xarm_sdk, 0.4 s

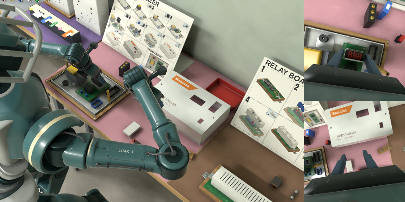R 446 -221 172, 42 0 -91, 1 -100 0, 51. L 455 111 59, 39 0 -92, -1 -100 0, 63. Base. Camera -221 -814 1214, 48 44 -76, 67 -74 0
right.set_servo_cartesian([446.0, -220.6, 172.5, 179.7, -24.8, 0.5])
right.set_gripper_position(395)
left.set_servo_cartesian([455.4, 110.5, 58.7, 179.9, -23.0, -0.4])
left.set_gripper_position(488)
base.move(0.0, 0.0, 0.0)

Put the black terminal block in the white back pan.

left.set_servo_cartesian([451.3, 110.9, 66.9, 179.9, -22.9, -0.4])
